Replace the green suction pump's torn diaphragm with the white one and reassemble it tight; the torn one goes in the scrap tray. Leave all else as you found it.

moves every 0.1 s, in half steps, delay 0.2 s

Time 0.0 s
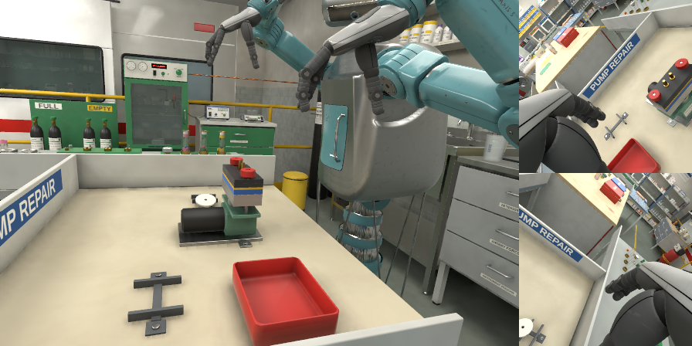C514 R482479460500600500401500488096t515488623i521606624m504606625e503445535 L531501368500600500599500512096t515512623i521394624m504394625e608501365

hold
B498505500
B493517500
B486531500
B482541500
B481543500
B484536500
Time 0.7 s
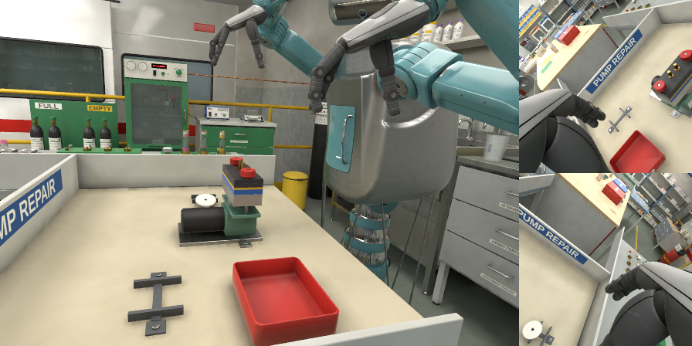C514 R487479451500600500401500488096t515488623i521606624m504606625e507445528 L536501360500600500599500512096t515512623i521394624m504394625e611501358

B490523500
hold
hold
B500500500
hold
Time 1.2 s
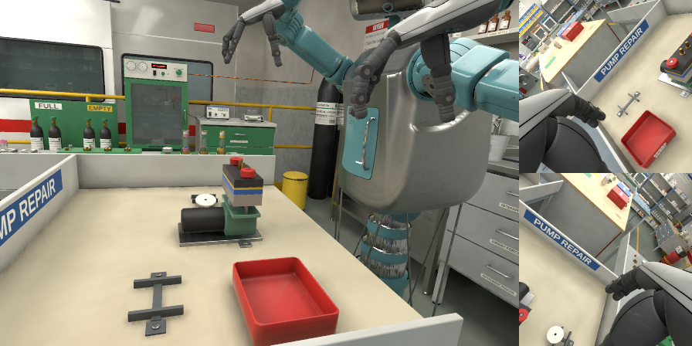C514 R494479438500600500401500488096t515488623i521606624m504606625e516445513 L544501347500600500599500512096t515512623i521394624m504394625e620501343

Li501500500
Li502500500m501500500
Lm502500500
R500500500 Li502500500
hold
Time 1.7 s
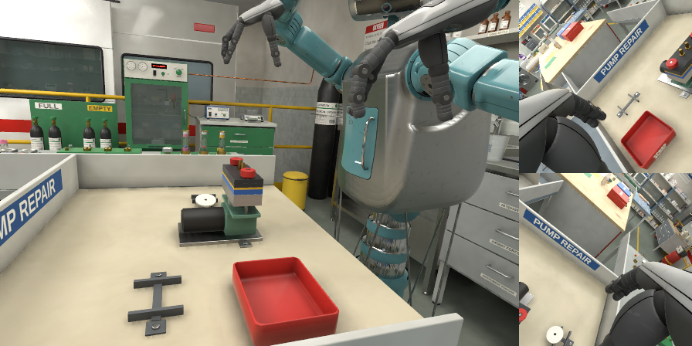C514 R495479438500600500401500488096t515488623i521606624m504606625e516445513 L544501347500600500599500512096t515512623i523395624m505394625e621501343

hold
hold
R498500514 L495502506t500499500i500503501m500501500
R497500530 L489504509503500500500t500494501i500510501m500507500
R494500551 L490502507t500489501i500514501m500512500
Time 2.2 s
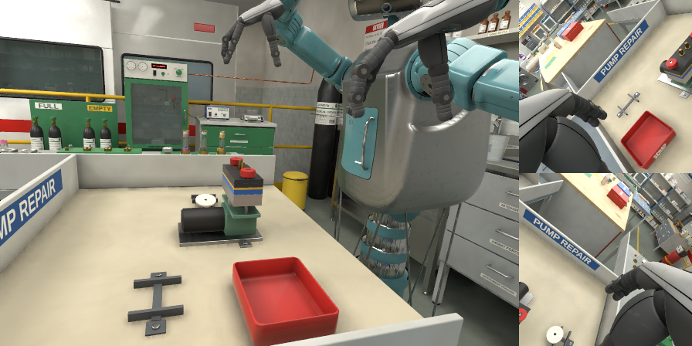C514 R495479438500600500401500488096t515488623i521606624m504606625e516445513 L544501347500600500599500512096t515512623i524395624m506394625e621501343

R493500567e500482568 Lt500485501i500512500m500512500
R493500572e503482576 Lt500487500i500510500m500512500
R493498575 L501500501t500488500i500511500m500512500
R493500572 Lt500487500i500511500m500512500
R493500567 Lt500487500i500511500m500512500
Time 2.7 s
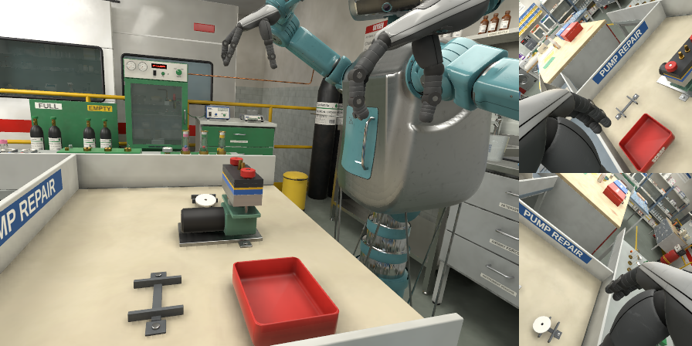C514 R493479453500600500401500488096t515488623i521606624m504606625e515442527 L543501348500600501599500512069t515495624i524412626m506410625e620500343

R494500551 Lt500489500i500505500m500512500
R496500534 Lt500498500i500506500m500505500
R498500517 Lt500498500m500505500
Lt500501500i500501500m500501500
Lt500491499i499504499m500506499
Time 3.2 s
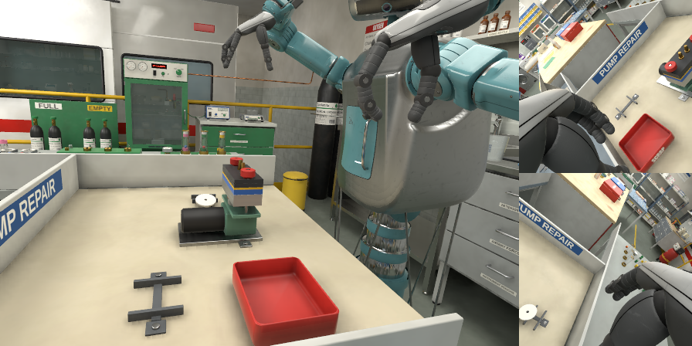C514 R491479467500600500401500487096t515488623i521606624m504606625e515444542 L543501348500600501599500512041t515482624i524425626m506425625e620500343

Lt500499500i500501500m501501500
Lt500494499i500504499m500503499
Lt500501500i500499500m500498500
L496502502501502501500i500499500
L493504505
L489508506504500501500e487508499
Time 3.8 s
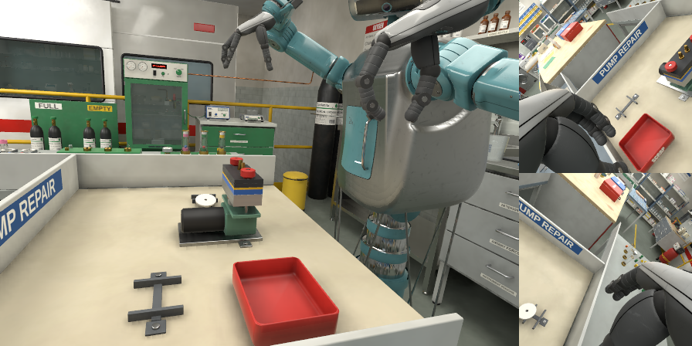C514 R491479467500600500401500488096t515488623i521606624m504606625e515444543 L543501348500600501599500512032t515477624i524429625m506429625e620500343

L485508511504500501500e483512498
L479510514506502503500e484512499
L477512517507502501500e480510498
L474512520509502502500e477512498
L470512521509502502500e472516498
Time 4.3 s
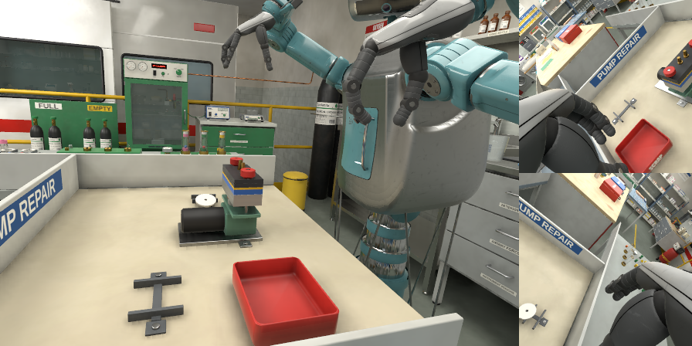C514 R491479467500600500401500488096t515488623i521606624m504606625e515444543 L539503350499600505599501511035t515478624i524428625m506427625e617502342

L466514526509504502500e469516499
L465514530507504501500e467512497
L463512534507504501500e466510496
L461510537509506502500e462508497
L458510540509506502500e460508499
